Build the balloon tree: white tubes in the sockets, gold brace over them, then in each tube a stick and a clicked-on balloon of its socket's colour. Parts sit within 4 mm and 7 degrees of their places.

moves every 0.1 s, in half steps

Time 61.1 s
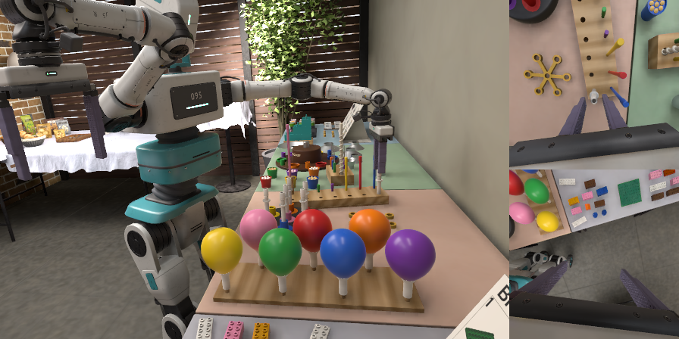C517 R413538405500600500444500417128e454482467 L607607570500600500502500600040e542526604

L500544500498500499460
L500528500
L500512500
hold
hold
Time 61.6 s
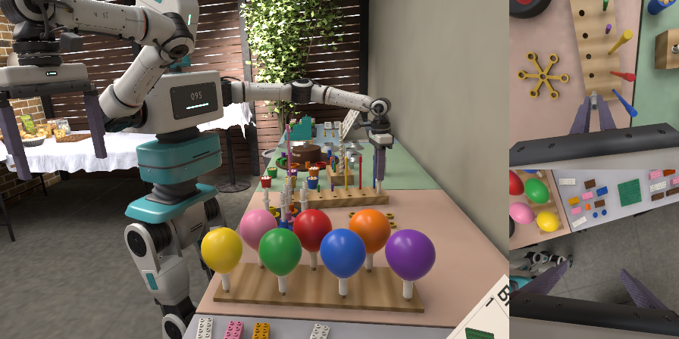C517 R413538405500600500444500417128e454482467 L607613570500600499502501600017e542530603

hold
hold
hold
L500486500
L500472500
L499460502
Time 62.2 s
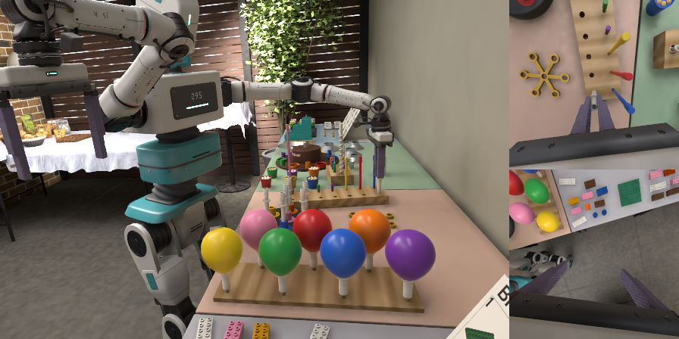C517 R413538405500600500444500417128e454482467 L607610570500600500502500600014e542528604

L497452501
L480452504500502500500
L460454506
L436450508500504500500
L415444508499506502500
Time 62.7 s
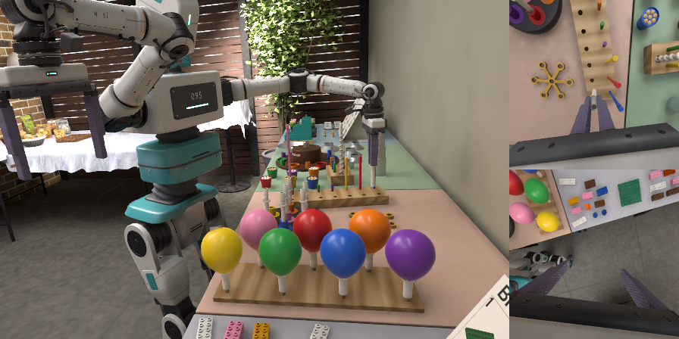C517 R413538405500600500444500417128e454482467 L599597571501600500503500600014e540520617

L404442504501506503500e472466577
L401444499501506503500e473470563
L401450494
L399454492501504504500
L397456487501506504500
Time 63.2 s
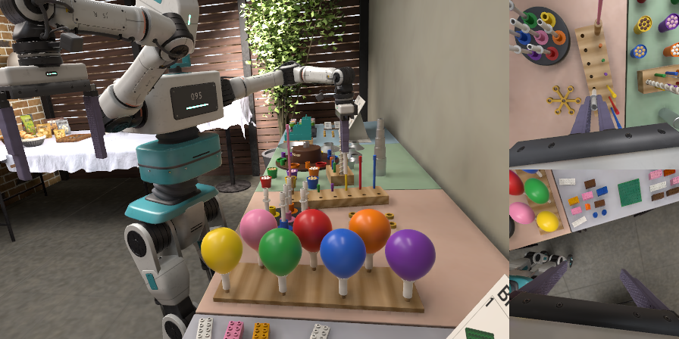C517 R413538405500600500444500417128e453482467 L573583571501600500508500600014e533514634

L396458482499506504500
L396464478499506504500
L395468473501506503500
L395474467501506503500
L395480461e506478481
